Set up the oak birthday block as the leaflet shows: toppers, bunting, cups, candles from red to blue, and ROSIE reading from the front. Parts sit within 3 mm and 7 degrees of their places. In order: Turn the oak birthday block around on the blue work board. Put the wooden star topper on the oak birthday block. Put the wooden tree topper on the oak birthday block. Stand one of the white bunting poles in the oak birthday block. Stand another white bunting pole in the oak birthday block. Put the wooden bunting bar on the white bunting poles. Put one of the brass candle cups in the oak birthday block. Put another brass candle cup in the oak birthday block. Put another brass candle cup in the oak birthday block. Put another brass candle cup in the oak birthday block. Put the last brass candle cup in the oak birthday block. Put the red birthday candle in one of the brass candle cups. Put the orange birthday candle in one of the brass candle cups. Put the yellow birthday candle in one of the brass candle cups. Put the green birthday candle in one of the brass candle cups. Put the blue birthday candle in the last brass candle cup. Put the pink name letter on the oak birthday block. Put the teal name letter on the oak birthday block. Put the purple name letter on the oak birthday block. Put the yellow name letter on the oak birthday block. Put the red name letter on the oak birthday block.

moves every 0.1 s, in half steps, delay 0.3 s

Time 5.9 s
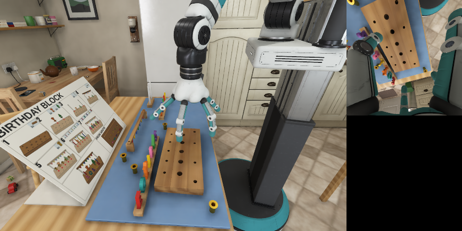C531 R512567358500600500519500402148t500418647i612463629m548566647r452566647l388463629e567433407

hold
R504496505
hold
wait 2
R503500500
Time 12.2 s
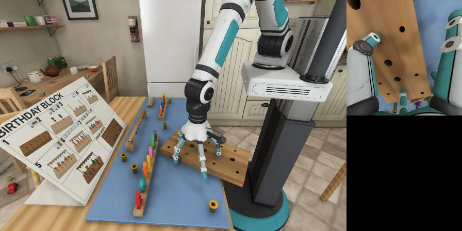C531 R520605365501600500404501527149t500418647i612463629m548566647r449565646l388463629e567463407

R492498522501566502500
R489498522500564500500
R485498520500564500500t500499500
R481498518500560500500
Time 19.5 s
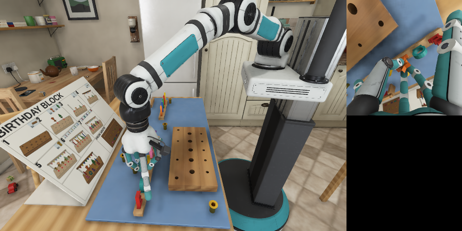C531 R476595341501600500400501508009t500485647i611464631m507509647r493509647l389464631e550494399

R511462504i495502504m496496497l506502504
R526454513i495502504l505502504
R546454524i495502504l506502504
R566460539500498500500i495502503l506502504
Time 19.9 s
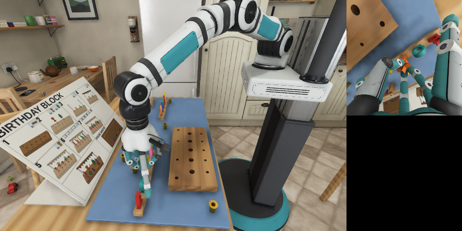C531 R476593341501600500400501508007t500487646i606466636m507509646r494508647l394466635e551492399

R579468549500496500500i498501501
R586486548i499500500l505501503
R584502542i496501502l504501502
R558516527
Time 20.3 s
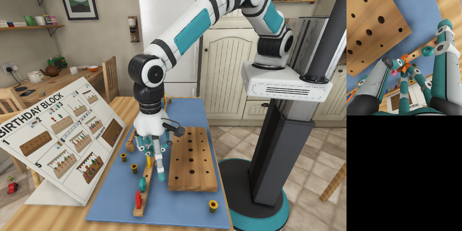C531 R487584347500600500400500507007t500487646i599468640m507509647r494508647l401468640e557477403

R531520513i494502503r503495496l503501501
R512514505i495501503l503501501
hold
hold
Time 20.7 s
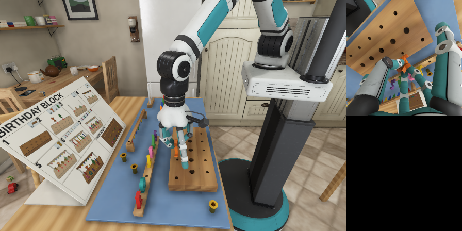C531 R501586355500600500400500506007t500487646i596469642m507509647r494508647l406469643e565463408

hold
R503498500500498500500
R502502499500496500500
R501504502
R501506502
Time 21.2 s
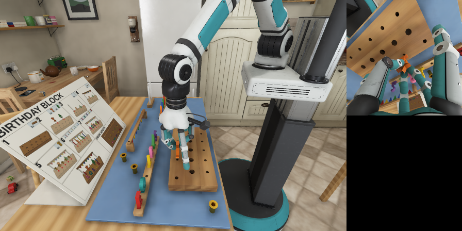C531 R502587355500600500400500506008t500487646i592470644m507509646r493509646l409470644e565463408

R503508503
R503510500
R503510500
R501508502
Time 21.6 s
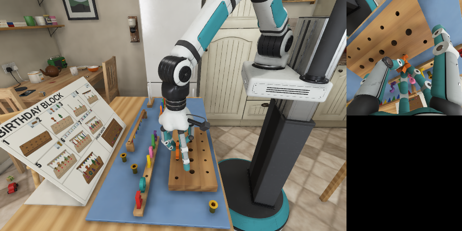C531 R502588355501600500400501504008t500487646i592470644m507509646r493509646l409470644e565464407

R503506503
R503506503
hold
hold
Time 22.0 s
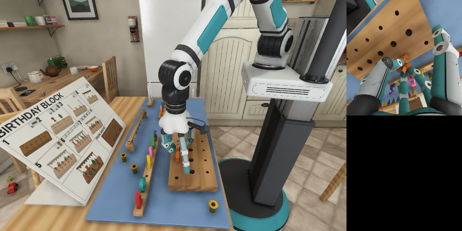C531 R502591355501600500400501504008t500487646i592470644m507509646r493509646l409470644e564465407

hold
R504500502t500503499m498498499r502498499
Rt500501500m500499500r500499500
Rt500499500m500501500r500501500
Rm501501500r500501500
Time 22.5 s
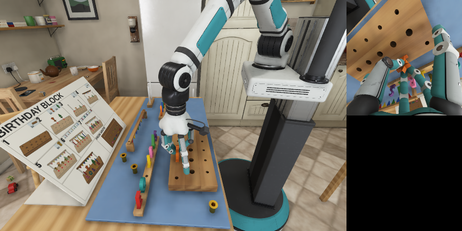C531 R502592355500600500400500504008t500487646i592470644m507509646r493509646l409470644e564466407

Rt500499499r499501499
R501496502t500499499m501501499
R501492502t500495500i501500499m503504500r497504500l499500499
R501488502t500494500i511497493m504506500r496506500l490497494
R503478500i513496492l484495491
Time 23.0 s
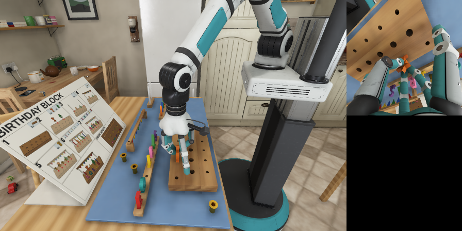C531 R502592355500600500400500504011t500485647i592470644m508510647r492510647l409470644e564466407

R500466503t500499500i513496491
R492454509i512496491l490497492
R478450521l495498495
R460464540i506498495l494498494
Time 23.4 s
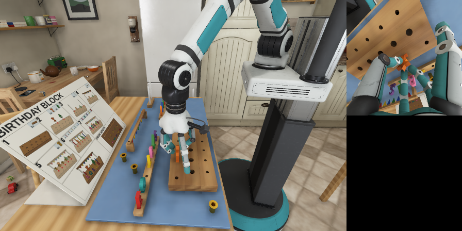C531 R502590355501600500400501504022t500480646i600467639m511515647r489515646l400467639e564465407

R446486560501502502500l494498495
R436508573501504502500i501500499
R434526577500504500500i501500499
R443538563500504500500
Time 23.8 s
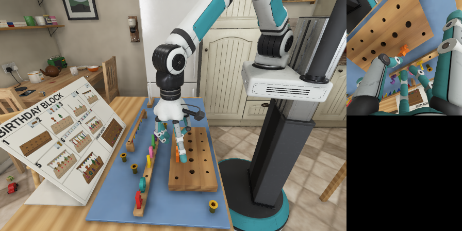C531 R497581360500600500400500504024t500480646i611464630m512516647r488516646l393465634e565462411

R455542540i502499498l499500499
R475542520
R494542508
R501536502i501500499
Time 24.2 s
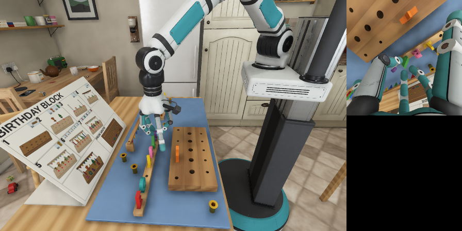C531 R482586375501600500400501507024t500480646i611464631m512516647r488516646l388463630e556466416

R503528500
R501514502
hold
R504498502
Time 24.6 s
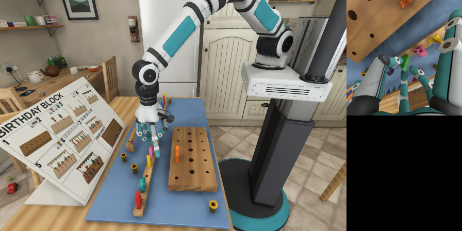C531 R479595377500600500400500507024t500480646i613463629m512516647r488516646l387463629e552472416

hold
R503498500t500501500m499498500r501499500
Rt500505500m497496500r503497500
Rm497496500
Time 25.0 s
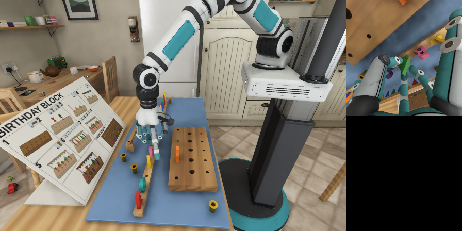C531 R479597377500600500400500508024t500480646i613463629m512516647r488516646l387463629e551474416

Rt500505500m497495500r503496500
Rt500505500m497495500r503496500
Rt500505500m497495500r503496500
Rt500505500m496495499r503496500
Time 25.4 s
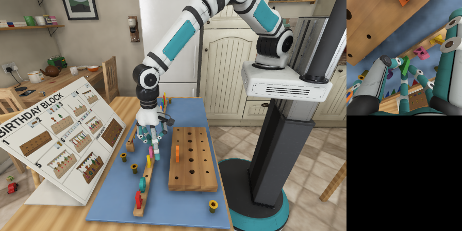C531 R479598377500600500400500508018t500484647i613463629m510514647r490514647l387463629e551474415

Rt500502499m498498498r501499499
Rt500505496i497501503m497495496r502496497l503501502
Rt500507495i494502505m496494495r503495496l506502505
R501496502i494502505m496494496l506502505
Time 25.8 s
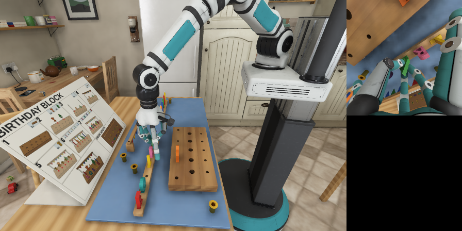C531 R479597377500600500400500508010t500488648i613463629m507510648r492511647l387463629e551474415

R501484502i494502505l506502505
R504468502i494502505m497495497l506502505
R517456504i494502505l506502504
R535448508i494502504l506502504
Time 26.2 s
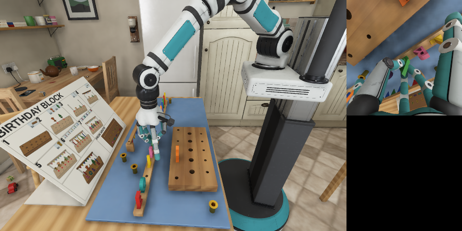C531 R479598377500600500400500507008t500488646i608465633m507510647r493510646l392465633e551474415

R563446511i495502504l506502504
R585450513i496501503l507502504
R592476515i496501502l507502504
R584508514500498500500i501500499m497494497l506502503
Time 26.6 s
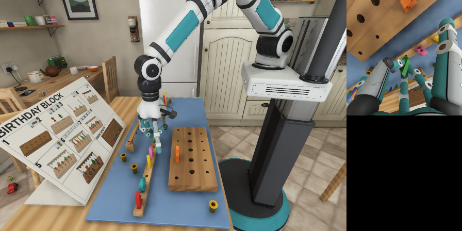C531 R482589378500600500400500508008t500488646i602467639m507510647r493510646l399467638e555467417

R557526510
R528528506i498500501
R511518504
hold
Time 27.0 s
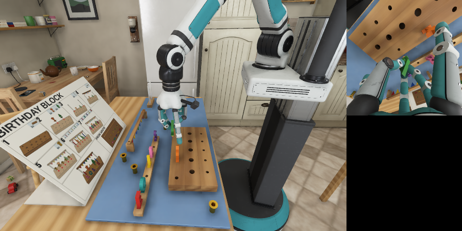C531 R500585380499600500400499507008t500488646i597469642m507510647r493510646l407470643e567455420

hold
hold
hold
R503502500500506500500
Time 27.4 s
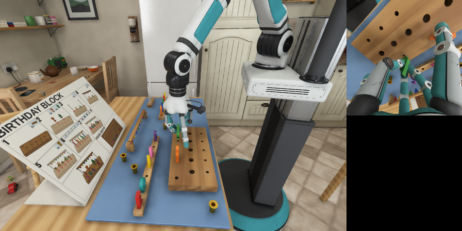C531 R504589381500600500400500507008t500488646i596469642m507509647r493510646l408470644e567455420

R503504500500510500500
R503506500
R503506500
R503508500
R501508502
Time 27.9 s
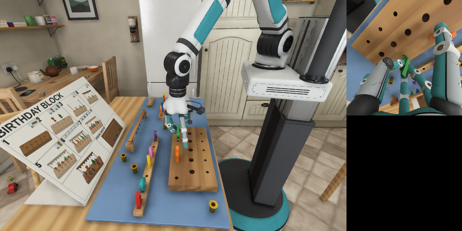C531 R504590381500600500401500510008t500488646i595469642m507509647r493510646l408470644e566456419

R501508502
R503508503
R504508502
R503508500
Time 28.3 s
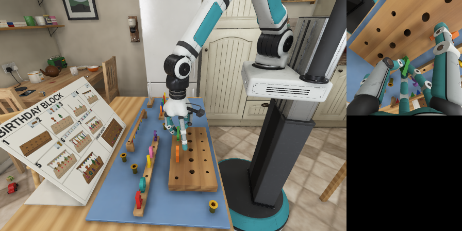C531 R504592381500600500401500511008t500488646i595469642m507509647r493510646l408470644e565457419

R501504502
hold
hold
hold
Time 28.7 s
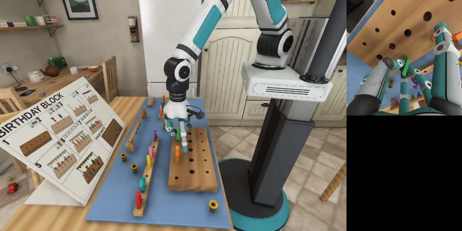C531 R504594381500600500401500511008t500488646i595469642m507509647r493510646l408470644e564458418

R503498500t500503499m499497499r501498499
R503500500t500500501m500499500r500499500
Rt500499500m500501500r500501500
Rm501501500r499501500
Rt500499499
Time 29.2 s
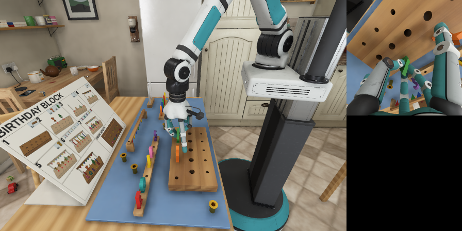C531 R504594381500600500401500511009t500488647i595469642m507510647r493510646l408470644e564458418

R501496502m501501500r499501500
R501492502t500495500i501500499m503504500r497504500l499500499
R503488500t500495500i509497494m504505500l490497494
R504478502i512496492m503504499l487496492
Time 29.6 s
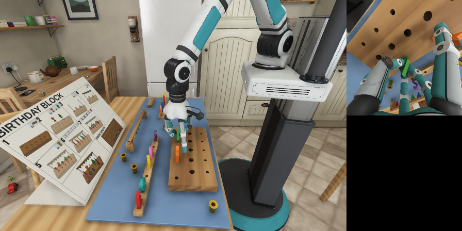C531 R504594381500600500401500511012t500486647i595469642m508511647r492512647l408470644e564458418

R503466503i512496491l484495489
R498456507i509498493l488496492
R493452514i504499496l491497493
R480446526
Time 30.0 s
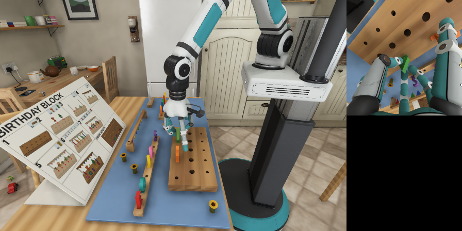C531 R504591381500600500401500511022t500481647i604466636m511515647r489515647l399467638e565457419

R470442543i504499496
R457442564
R446446583
R444456595
